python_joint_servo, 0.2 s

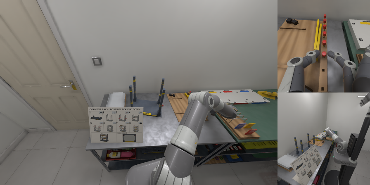R joints 44 66 -41 74 84 77 -46, 531 -654 76, 78 -13 -62, -17 -99 0, 24, tips 0 -25 176, 30 125 157, 0 23 178, -30 125 157. Torso joints 787. Base. Camera 23 137 806, 75 -17 -64, -22 -97 0
arm.servo_j([0.767, 1.160, -0.719, 1.285, 1.460, 1.351, -0.806])
arm.gripper.move(0.024)
arm.move_thumb(0.000, -0.025, 0.176)
arm.move_index(0.030, 0.125, 0.157)
arm.move_middle(0.000, 0.023, 0.178)
arm.move_ring(-0.030, 0.125, 0.157)
torso.move(0.787)
base.move(0.000, 0.000, 0.000)

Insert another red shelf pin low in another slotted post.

arm.servo_j([0.768, 1.164, -0.715, 1.287, 1.466, 1.347, -0.812])
